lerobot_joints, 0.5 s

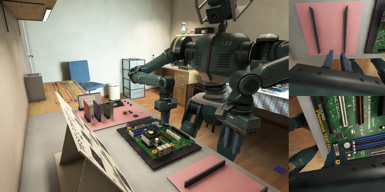R joints 53 38 -77 120 -120 94 4, 342 -116 52, 0 1 -100, 96 -29 0, 15. L joints 106 43 -123 98 -80 68 18, 476 229 130, -1 1 -100, -52 -85 0, 24. Torso joints 419. Base. Camera 1000 318 443, -71 -63 -31, -66 75 1
{"right_j1.pos": 53.2, "right_j2.pos": 38.5, "right_j3.pos": -76.6, "right_j4.pos": 120.2, "right_j5.pos": -119.8, "right_j6.pos": 94.1, "right_j7.pos": 3.7, "right_grip.pos": 13, "left_j1.pos": 106.5, "left_j2.pos": 42.6, "left_j3.pos": -123.0, "left_j4.pos": 97.8, "left_j5.pos": -80.1, "left_j6.pos": 67.7, "left_j7.pos": 18.2, "left_grip.pos": 22, "t1.pos": 418.7, "forward.pos": 0.0, "left.pos": 0.0, "turn_left.pos": 0.0}

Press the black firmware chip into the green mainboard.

{"right_j1.pos": 53.3, "right_j2.pos": 38.5, "right_j3.pos": -76.5, "right_j4.pos": 120.3, "right_j5.pos": -119.5, "right_j6.pos": 94.3, "right_j7.pos": 3.7, "right_grip.pos": 23, "left_j1.pos": 106.5, "left_j2.pos": 42.6, "left_j3.pos": -123.0, "left_j4.pos": 97.8, "left_j5.pos": -80.1, "left_j6.pos": 67.7, "left_j7.pos": 18.2, "left_grip.pos": 22, "t1.pos": 419.2, "forward.pos": -0.1, "left.pos": 0.0, "turn_left.pos": 0.0}
